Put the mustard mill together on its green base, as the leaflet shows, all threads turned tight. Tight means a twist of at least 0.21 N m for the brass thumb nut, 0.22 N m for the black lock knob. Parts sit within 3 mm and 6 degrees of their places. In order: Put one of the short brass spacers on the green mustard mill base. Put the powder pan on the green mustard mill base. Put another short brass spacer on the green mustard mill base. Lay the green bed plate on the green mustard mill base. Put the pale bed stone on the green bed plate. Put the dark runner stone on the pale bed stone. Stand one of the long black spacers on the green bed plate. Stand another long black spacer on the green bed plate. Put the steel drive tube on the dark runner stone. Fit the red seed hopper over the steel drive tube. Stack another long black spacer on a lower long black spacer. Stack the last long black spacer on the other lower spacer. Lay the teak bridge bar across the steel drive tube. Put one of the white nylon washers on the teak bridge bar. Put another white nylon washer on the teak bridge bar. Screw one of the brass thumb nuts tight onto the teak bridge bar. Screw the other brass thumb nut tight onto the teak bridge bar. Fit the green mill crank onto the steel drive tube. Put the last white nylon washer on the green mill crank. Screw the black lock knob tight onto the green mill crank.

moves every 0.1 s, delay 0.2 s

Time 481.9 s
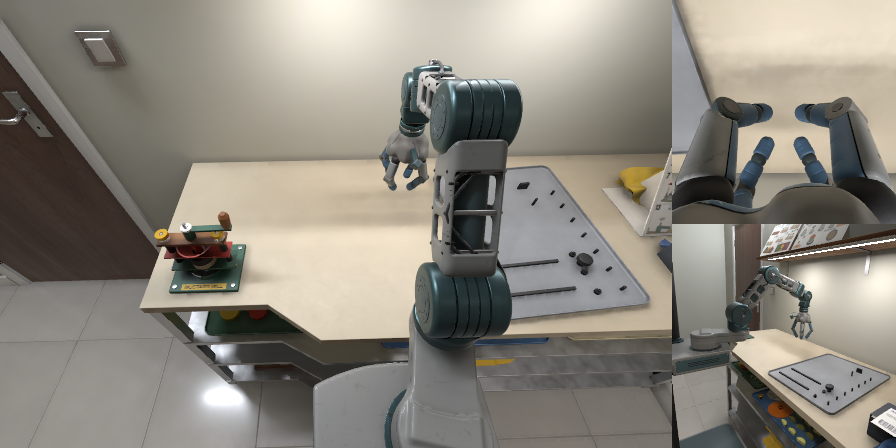C551 R547655416499600500426500568046t500468658i532500658m500532658r468500657e547562349 E497552

R540522517
R530521513
R519519508
R508511504
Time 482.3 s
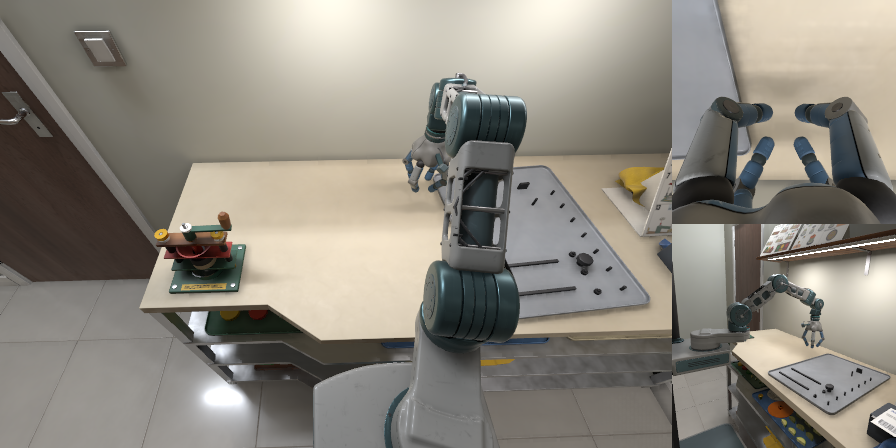C551 R565665424499600500426500568046t500468658i532500658m500532658r468500657e557573358 E497552

hold
hold
hold
R499503500
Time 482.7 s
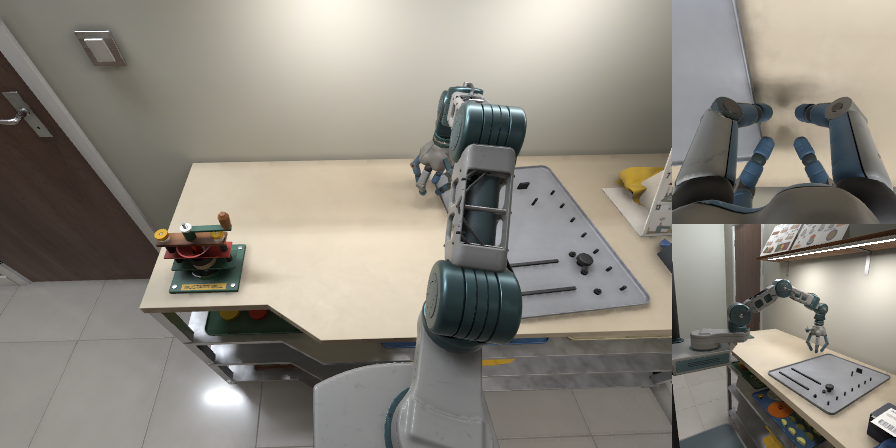C551 R570670426500600500426500568046t500468658i532500658m500532658r468500657e560578360 E497552

R500507500
R500510500
R500512500
R501511500
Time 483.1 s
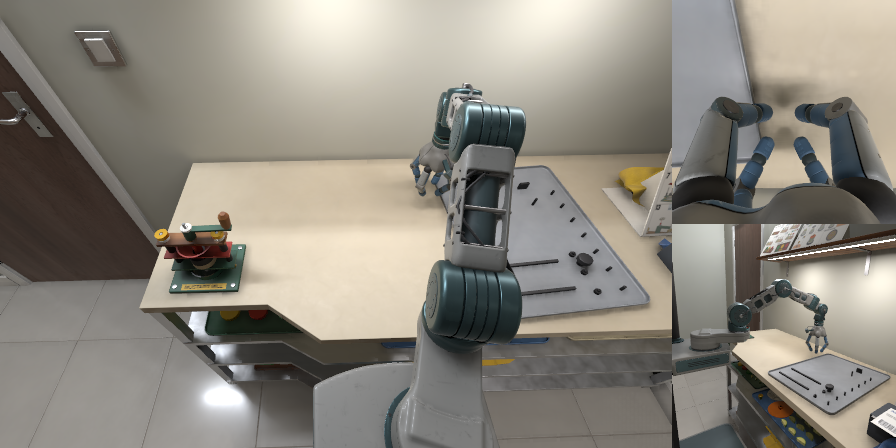C551 R570672426500600500427500568046t500468658i532500658m500532658r468500657e560578361 E497552

R503508500
R507504500
R510502500
R513501500
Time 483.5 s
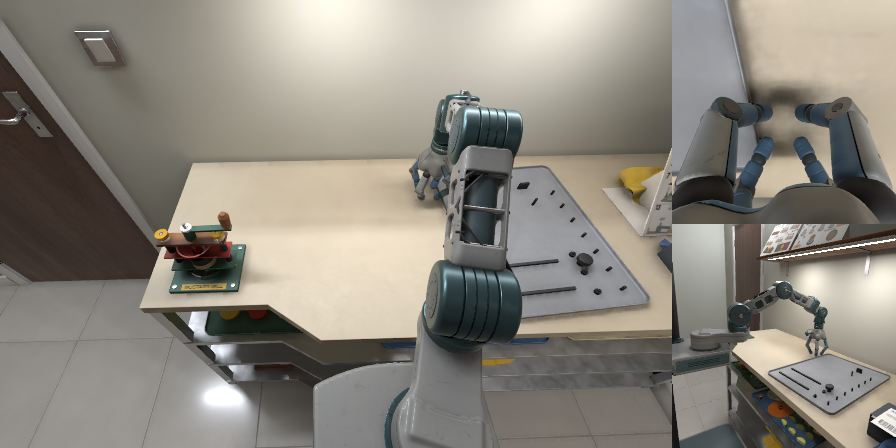C551 R571676426500600500427500568046t500468658i532500658m500532658r468500657e560580362 E497552

R517501500r496500501
R520501500t500499500
R521501500r493500502
R517501499t500496501r492500503
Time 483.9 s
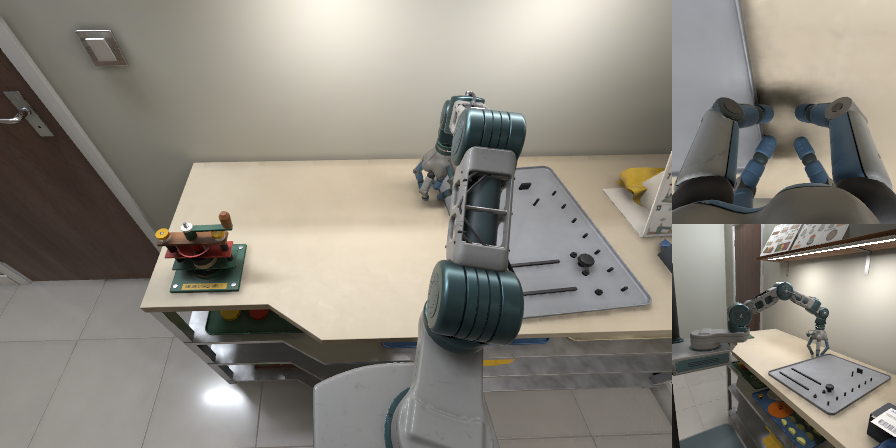C551 R575676427500600500426499567043t500470657i532500658m500532658r473500656e563581362 E497552

R514501499r491500503
R512501499t500495502r491500503
R510500499t500495502r491500503
R508494499t500494502r490500503
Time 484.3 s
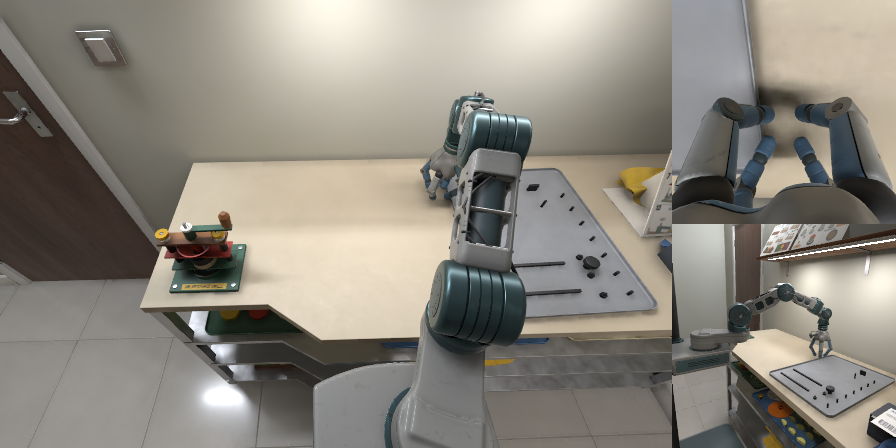C551 R580676427500600501426499567043t500471657i532500658m500532658r471500657e566583362 E497552

R504488499r491500502
R502483500r492500501
R499483500t500499500
R498489500t500502499r502500499
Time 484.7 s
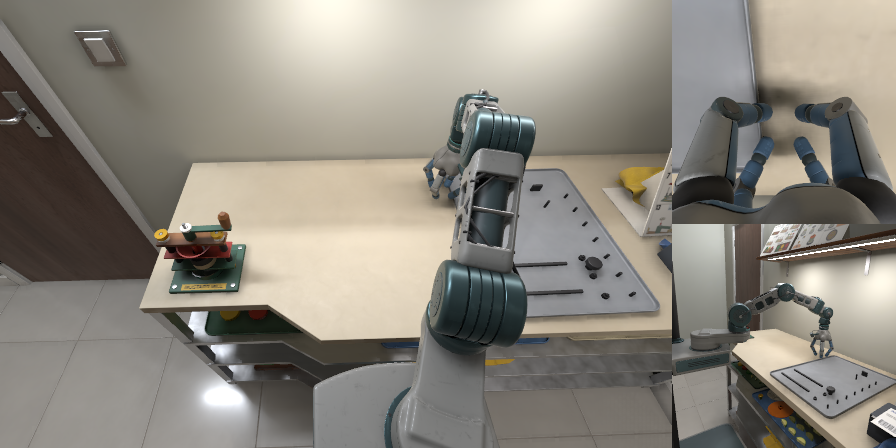C551 R581674427500600500426499568047t500466658i532500658m500532658r466500658e566582361 E497552

R498496500t500503499r506500499
R499500500r506500499
hold
R500499499
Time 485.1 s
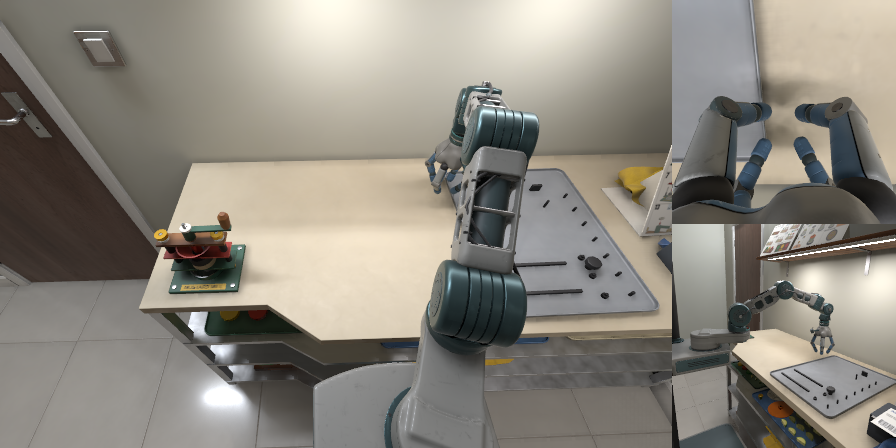C551 R581669427500600501427499568047t500466658i532500658m500532658r464500658e566580360 E497552

R505493496500498500500
R513488492500497500500
R524489483500495500500
R532493476499493500500
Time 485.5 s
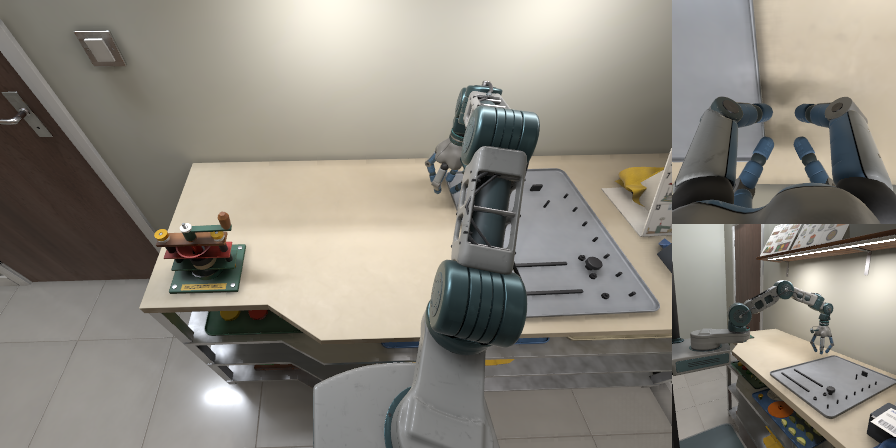C551 R582668426500600500426500567046t500467658i532500658m500532658r467500658e566579360 E497552

R539495471499491500500
R542495468500489500500
R544495467500488500500
R544495466500488500500
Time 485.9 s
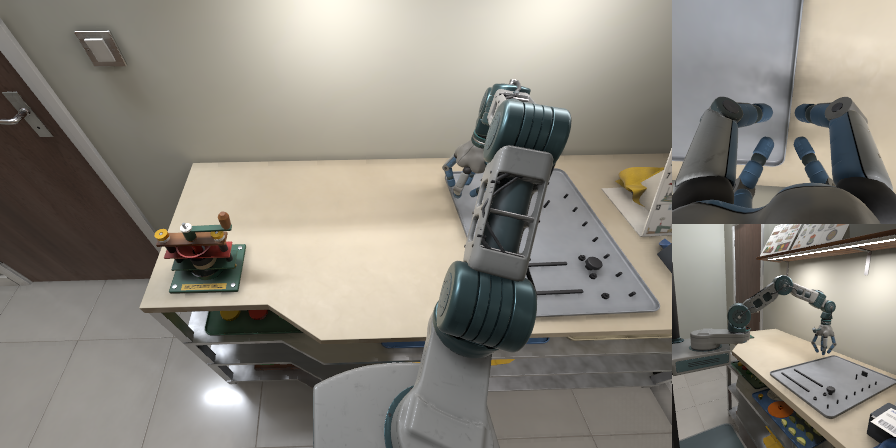C551 R595664417500600500419500559046t500467658i532500658m500532658r467500658e573573353 E497552

R543496467500488500500
R543496467499487500500
R543496467499487500500
R543496468500487500500
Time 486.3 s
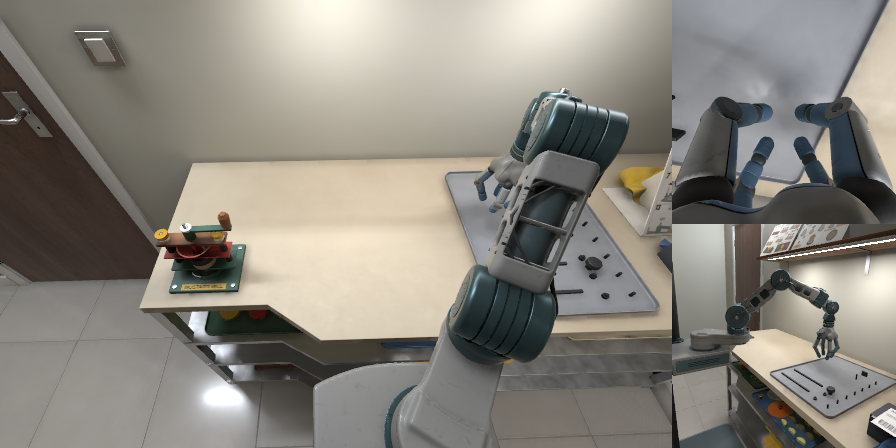C551 R613663403500600501410499544046t500467658i532500658m500532658r467500658e584568344 E497552

R544496467500487500500
R543496467500488500500
R543496467500488499500
R543496467500488499500
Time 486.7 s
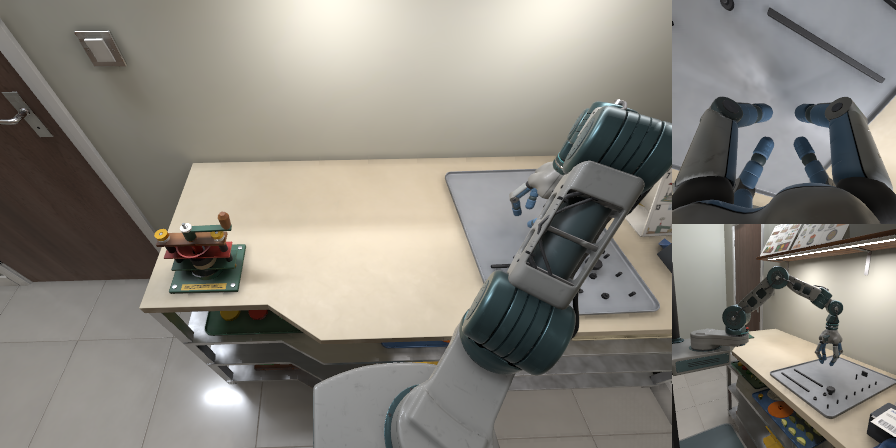C551 R632661388500600500403499525046t500467658i532500658m500532658r467500658e594566335 E497552

R544496467499489500500
R543496468499490500500
R540496470500491500500
R535497474500492500500
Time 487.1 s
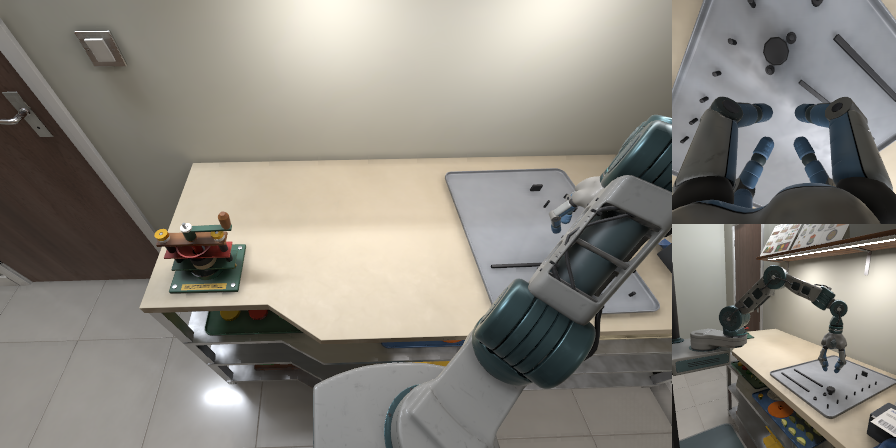C551 R651659374500600500400500507046t500467658i532500658m500532658r467500658e604567327 E497552

R526503481500495500500
R516507488500497499500
R507505495
hold
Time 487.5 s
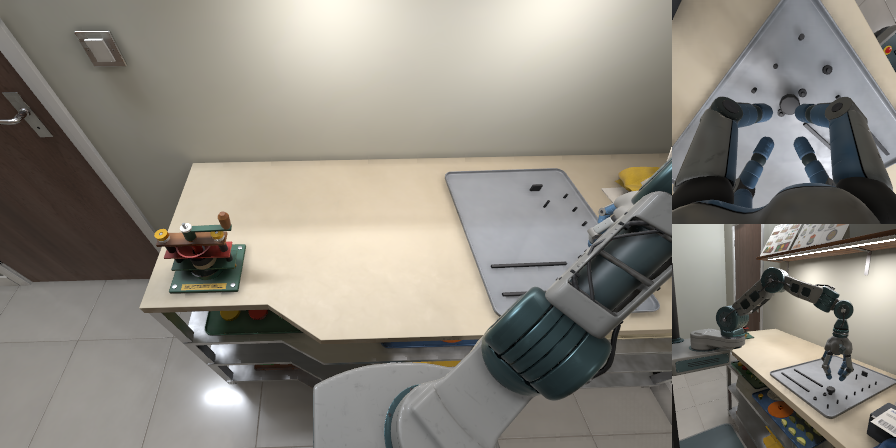C551 R666659363499600500400499496046t500467658i532500658m500532658r467500658e613570321 E497552

R500500500
hold
R499501500500502500500
R498503499500507500500
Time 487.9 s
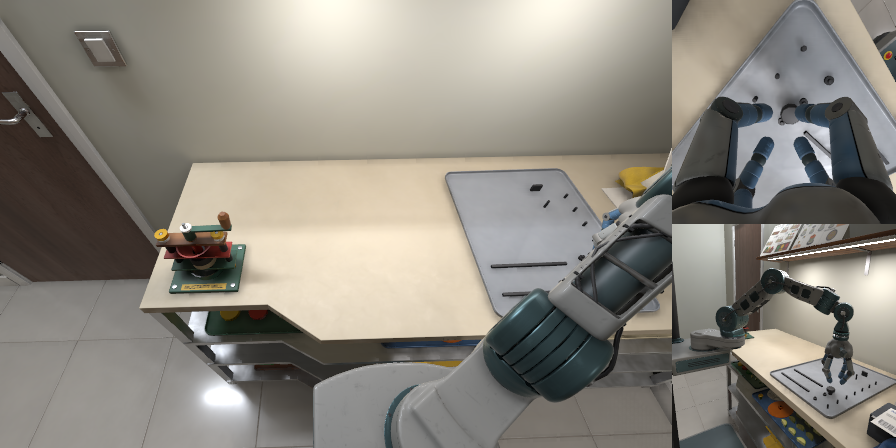C551 R668660362500600500400500494046t500467658i532500658m500532658r467500658e614571320 E497552

R497505499500513500500
R497505498500517500500
R497505498500518500500
R498505499500517500500
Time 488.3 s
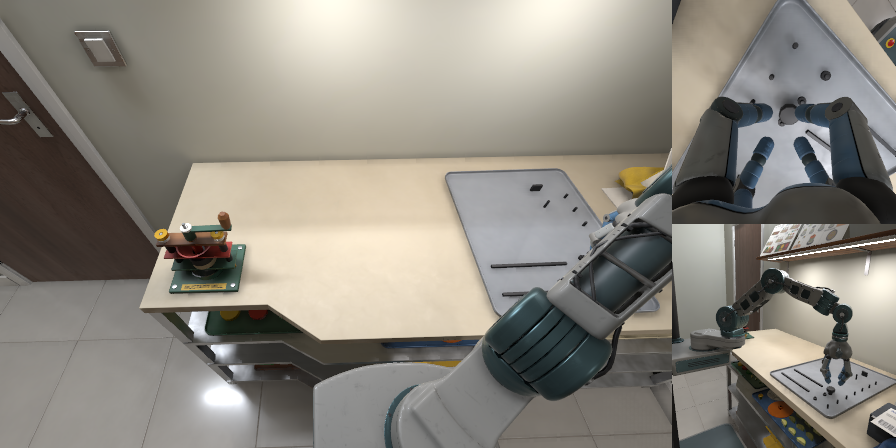C551 R667661361500600500400500508046t500467658i532500658m500532658r467500658e614571321 E497552

R497505499500517500500
R497505499500517500500
R498504499500517500500
R498505499500517500500
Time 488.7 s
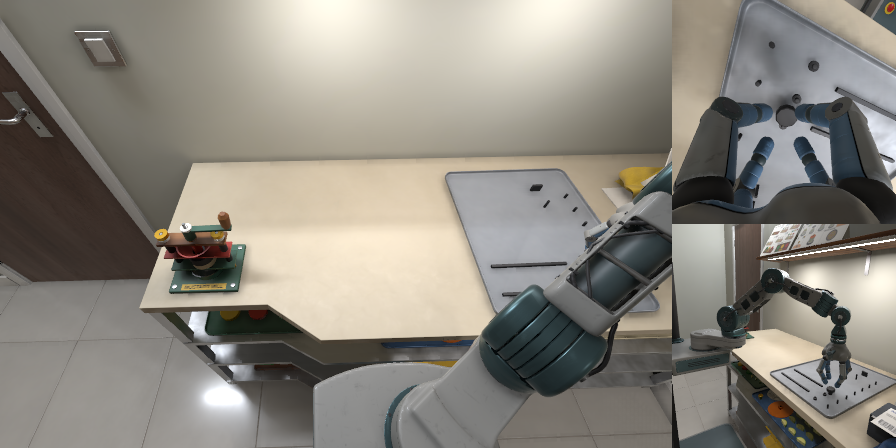C551 R666664361500600500406500534046t500467658i532500658m500532658r467500658e613570321 E497552

R498506499500517500500
R499506499500517500500
R499507499500516500500
R499510500500511500500
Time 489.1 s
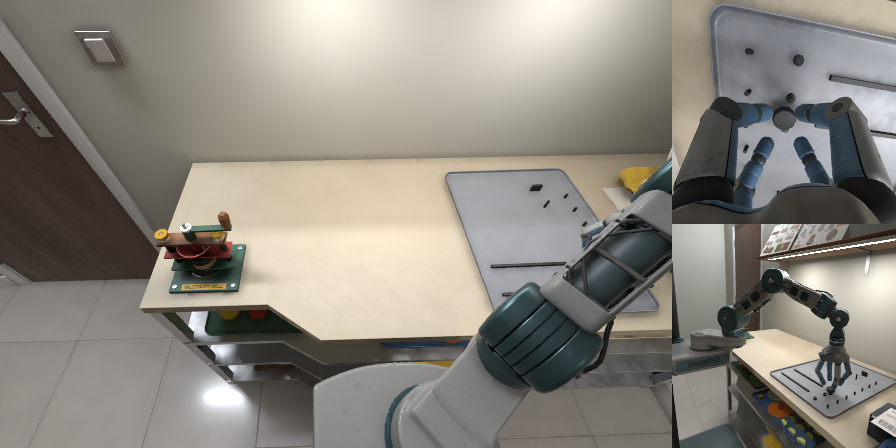C551 R665666360500600500418500557046t500467658i532500658m500532658r467500658e612570322 E497552

R500513500500506500500
R500515500
R500513500
R500508500
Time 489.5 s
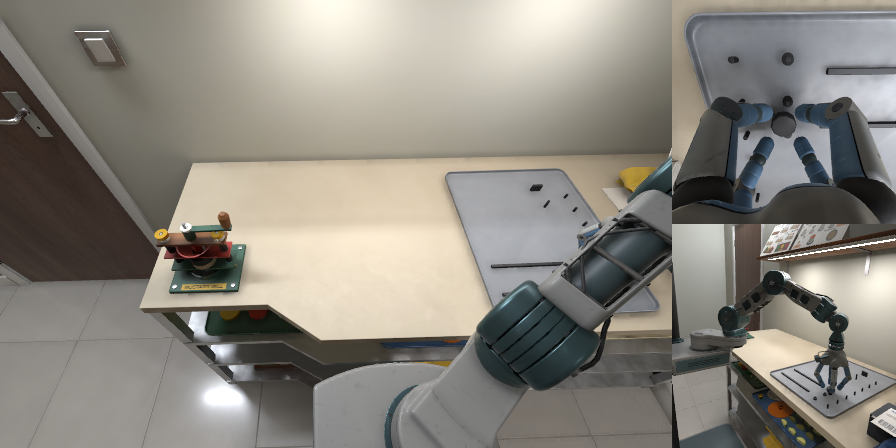C551 R665671360500600500427500568046t500467658i532500658m500532658r467500658e613572323 E497552

hold
hold
Rt500506500i495500500m500494500r506500500
hold
Rt500506500i495500500m500494500r506500500
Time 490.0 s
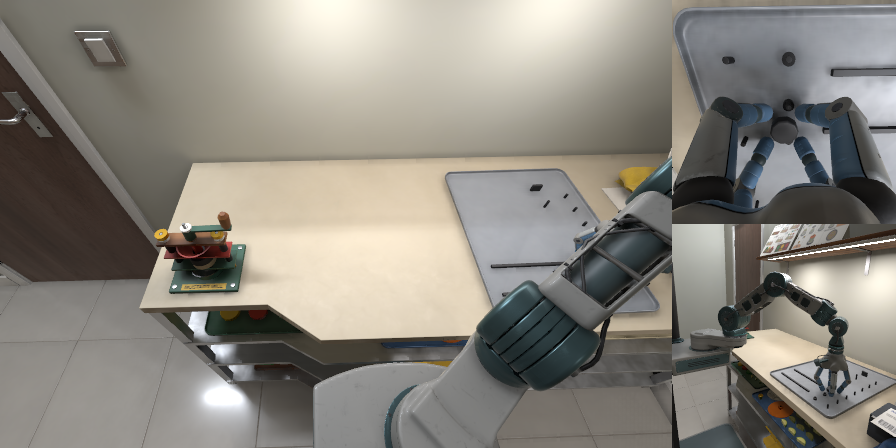C551 R665674360500600500427500568046t500467658i532500658m500532658r467500658e614574324 E497552

Rt500505500i495500500m500494500r506500500
Rt500502499i498500499m500497499r503500499
Rt500505497i493500497m500492496r508500496
Rt500509496i487500494m500485493r514500493
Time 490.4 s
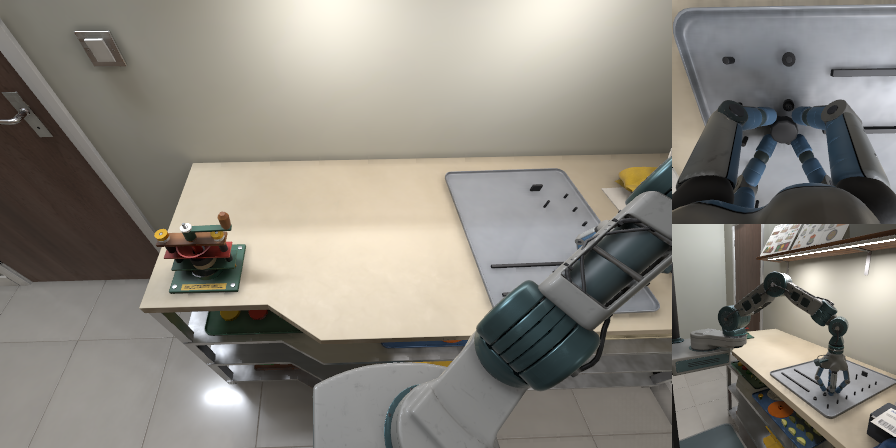C551 R665674360500600500427500568033t500474658i526500658m500526658r474500658e614574323 E497552

Rt500511495i484500493m500483492r517500492
Rt500507497i490500496m500489495r511500495
hold
hold
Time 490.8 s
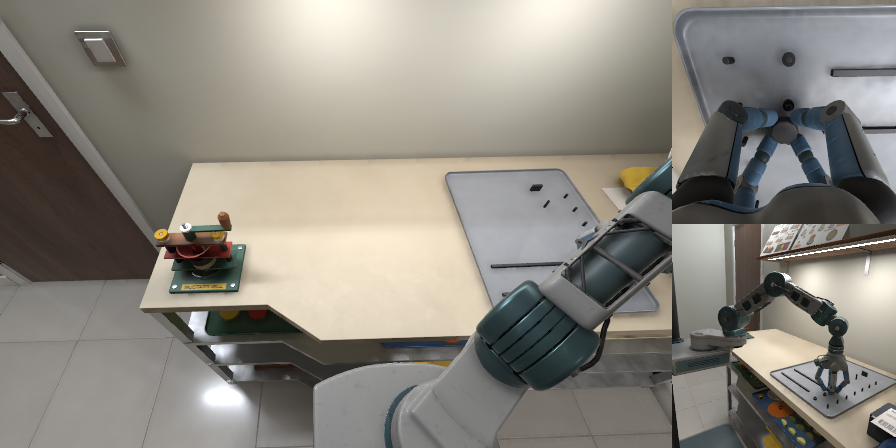C551 R665674360500600500427500568030t500476657i524500657m500525657r476500657e614574323 E497552

R497490500500499500500
R493479500500497500500
R481473500500494500500
R468474500500490500500
R453476501500486500500i490500495m500488494
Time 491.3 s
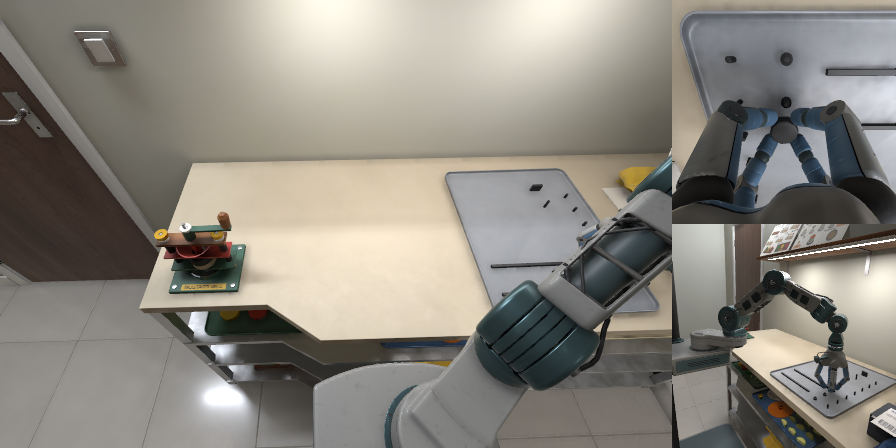C551 R664670360500600500425500567030t500476657i524500657m500525657r475500657e612571323 E497552

R443479501500484500500t500508497i488500495m500486494r513500495
R439481500499482501500t500509496i486500494m500484493r515500493
R438481500499481501500e461477484
R438481500499480501500
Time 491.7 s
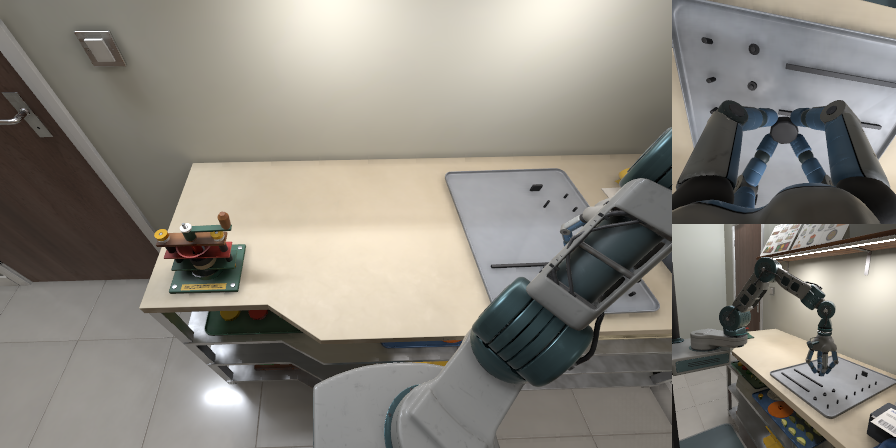C551 R646659360501600501414500552030t500476657i524500657m500525657r475500657e598558319 E497552

R438481499499480501500
R437481500499479501500
R438481500499478501500
R438481500500478501500
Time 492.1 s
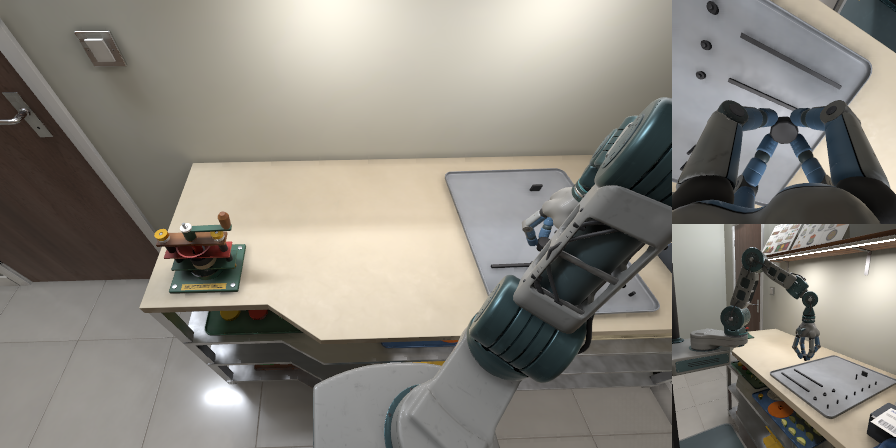C551 R619651360501600500403501525030t500476657i524500657m500525657r476500657e580549311 E497552

R438482501500477501500
R437482501499476501500
R437481500499476501500
R437482500499476501500
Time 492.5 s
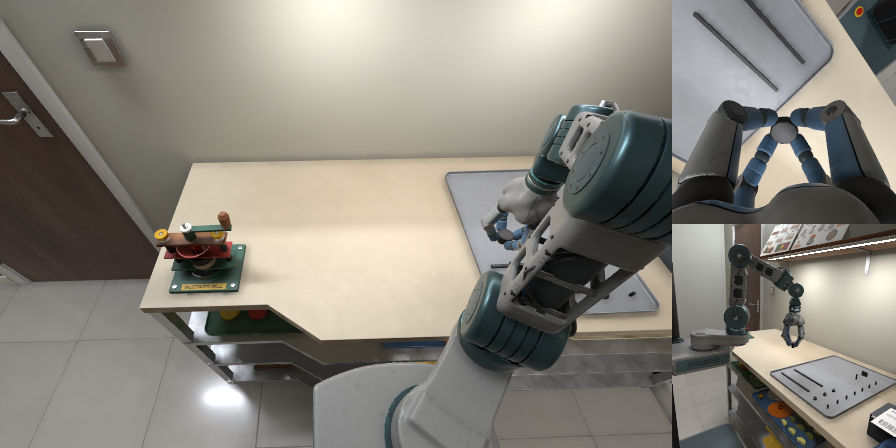C551 R593643360501600501400501492030t500476657i524500657m500525657r476500657e565546301 E497552

R437483500499476501500
R437484501499476501500
R437484501499475501500
R436485501499475501500
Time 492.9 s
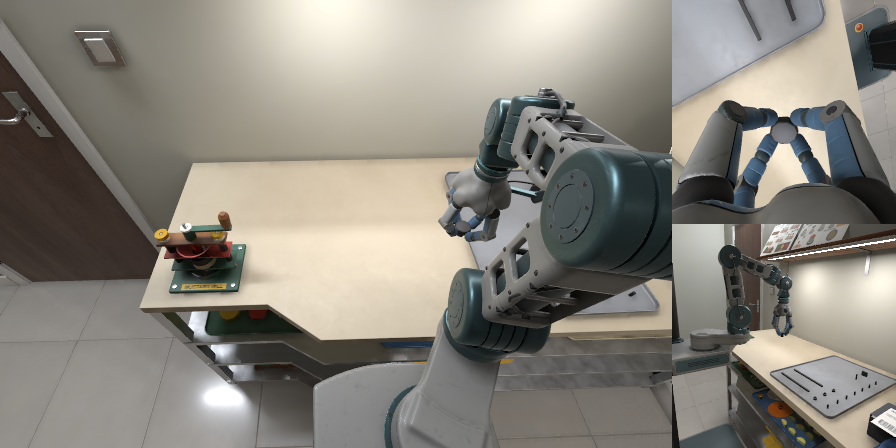C551 R566635360501600500409501458030t500476657i524500657m500525657r476500657e557547292 E497552

R436486501500475501500
R436487500500475501500
R436487500500476501500
R436488501499476501500
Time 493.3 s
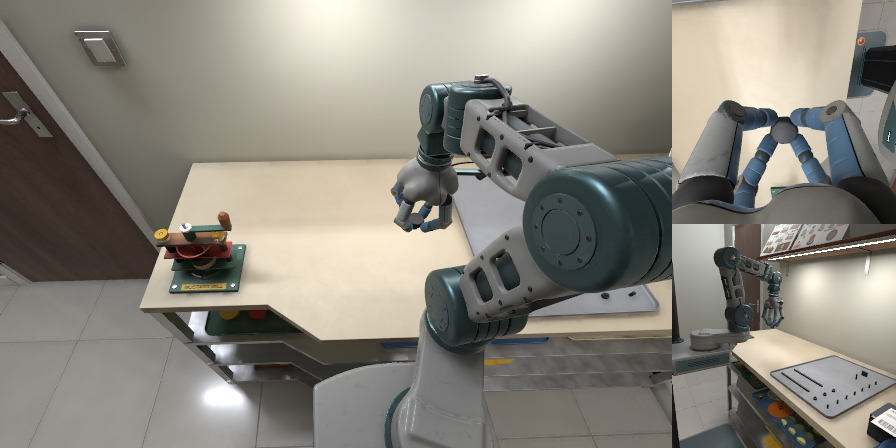C551 R539629360501600500431501428030t500476657i524500657m500525657r476500657e554547291 E497552

R436490501499476500500
R436491500500476501500
R436492499500477501500t500507497i488500495m500486494r513500494
R437492500500477501500t500509497i486500494m500485493r515500494
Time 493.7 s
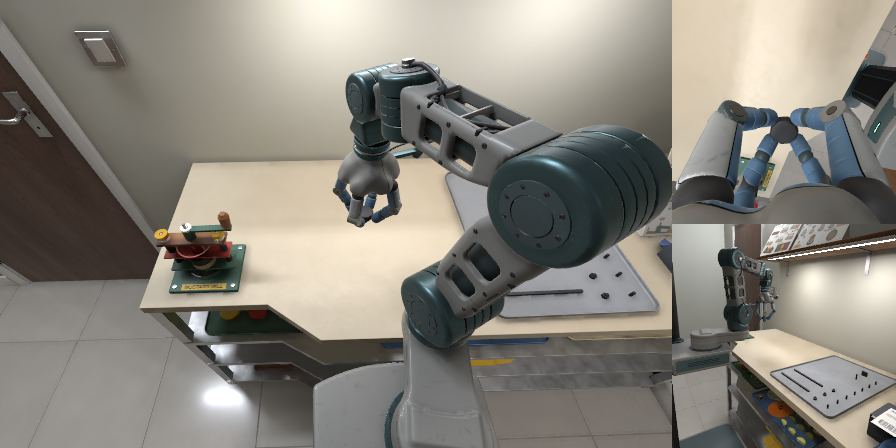C551 R511624360501600500461500408030t500476657i524500657m500525657r476500657e547546299 E497552

R437492501500477501500t500509496m500484492r515500493
R437492500500478501500
R436492500500478501500m500484493
R436493500501479501500
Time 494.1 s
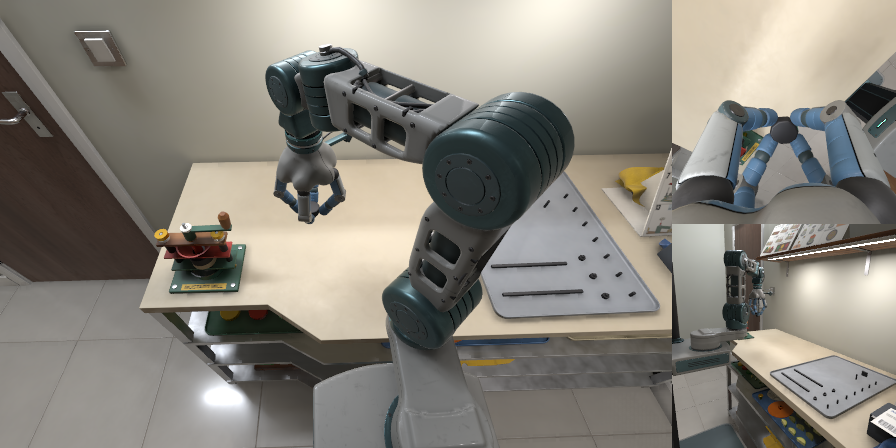C551 R484620359501600500495500400030t500476657i524500657m500524657r476500657e533546308 E497552

R437493500501480501500
R437492500500481500500
R437493500500481500500
R437498500500482501500
